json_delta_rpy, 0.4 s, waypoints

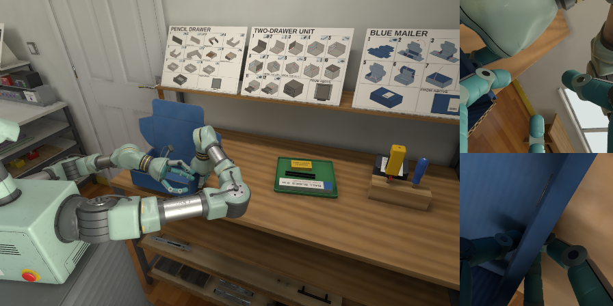R 442 -384 30, 6 19 -98, -28 -94 -20, 8, tips 0 -24 144, 6 -4 148, -3 -3 147. L 350 -369 127, -10 -94 -34, -3 -34 94, 61, tips 0 38 146, 33 -19 147, -33 -19 146. Base. Camera -417 -634 738, 84 12 -53, 11 -99 -4

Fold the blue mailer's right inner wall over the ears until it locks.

{"right": {"position": {"x": -0.7, "y": -0.1, "z": -4.9}, "rotation": {"roll": 0.2, "pitch": -0.1, "yaw": 0.0}, "grip": 0.26, "thumb": {"thumb_x": 0.0, "thumb_y": 18.5, "thumb_z": -9.3}, "index": {"index_x": -37.4, "index_y": -14.4, "index_z": -33.8}, "middle": {"middle_x": 34.8, "middle_y": -15.4, "middle_z": -31.5}}, "left": {"position": {"x": 1.2, "y": 5.8, "z": -27.2}, "rotation": {"roll": 0.0, "pitch": 0.1, "yaw": 3.1}, "thumb": {"thumb_x": 0.0, "thumb_y": 0.1, "thumb_z": 0.0}, "index": {"index_x": 0.3, "index_y": 0.0, "index_z": -0.2}, "middle": {"middle_x": 0.3, "middle_y": 0.1, "middle_z": -0.1}}}
